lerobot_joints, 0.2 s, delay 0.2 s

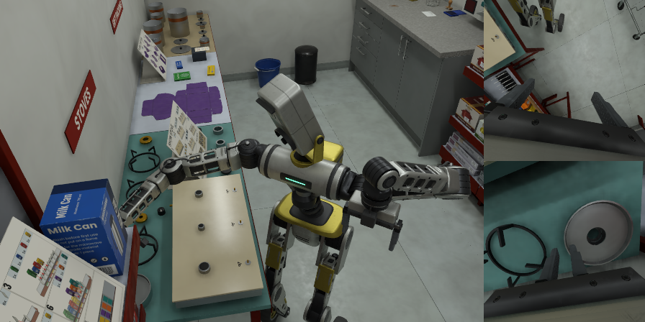R joints 80 54 -90 52 91 -80 52, 521 -475 90, -1 1 -100, 81 59 0, 22. L joints 163 53 -125 94 -48 115 -143, 330 310 490, 0 0 -100, 0 100 0, 110. Torso joints 432. Base. Camera 1059 447 1285, -65 -46 -61, -53 84 -6
{"right_j1.pos": 79.6, "right_j2.pos": 53.6, "right_j3.pos": -90.1, "right_j4.pos": 52.1, "right_j5.pos": 90.8, "right_j6.pos": -79.8, "right_j7.pos": 52.5, "right_grip.pos": 20, "left_j1.pos": 163.3, "left_j2.pos": 53.4, "left_j3.pos": -125.2, "left_j4.pos": 94.0, "left_j5.pos": -48.4, "left_j6.pos": 114.9, "left_j7.pos": -143.3, "left_grip.pos": 100, "t1.pos": 431.9, "forward.pos": 0.0, "left.pos": 0.0, "turn_left.pos": 0.0}

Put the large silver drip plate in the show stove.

{"right_j1.pos": 77.8, "right_j2.pos": 52.7, "right_j3.pos": -89.9, "right_j4.pos": 50.4, "right_j5.pos": 90.6, "right_j6.pos": -77.8, "right_j7.pos": 52.4, "right_grip.pos": 20, "left_j1.pos": 163.3, "left_j2.pos": 53.4, "left_j3.pos": -125.2, "left_j4.pos": 94.0, "left_j5.pos": -48.4, "left_j6.pos": 114.9, "left_j7.pos": -143.3, "left_grip.pos": 100, "t1.pos": 431.9, "forward.pos": -0.2, "left.pos": 0.0, "turn_left.pos": 0.0}
